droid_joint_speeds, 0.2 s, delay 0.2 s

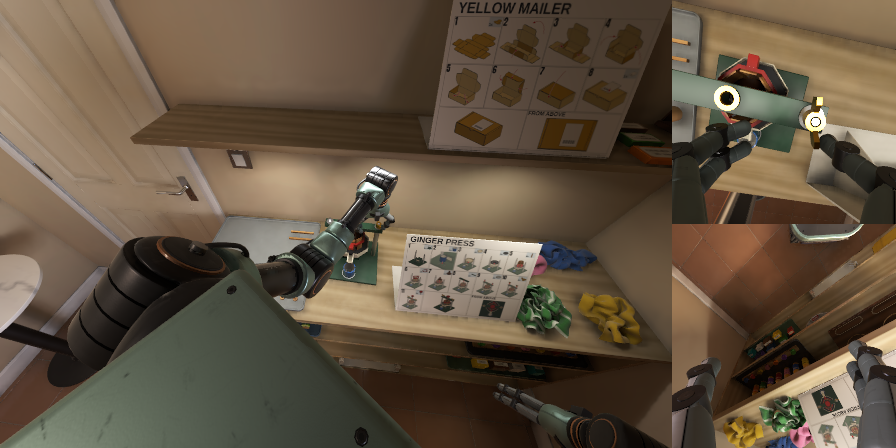R joints -8 10 120 9 -96 -85, 420 -270 1036, 25 0 -97, 0 100 0, 126, tips 0 -75 146, 12 74 147, -12 74 147. L joints 33 8 74 3 -101 130, 607 317 1077, 11 8 -99, 68 -73 2, 66, tips 0 43 140, 12 -40 141, -12 -40 142. Torso joints 945. Base. Head 41 48. Camera 112 53 1705, 50 44 -74, 66 -75 0

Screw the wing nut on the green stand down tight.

[-0.02, 0.00, 0.03, 0.00, 0.00, 0.00, 0.00, 0.000, 0.000, 0.000, 0.000, 0.000, 0.000, 0.000, 0.000, 0.000, 0.46, 0.00, -0.81, 0.06, 0.19, -0.06, 0.49, 0.000, 0.000, 0.000, 0.000, 0.000, 0.000, 0.000, 0.000, 0.000, 0.000, 0.000, 0.000, 0.00, 0.00, 0.00]
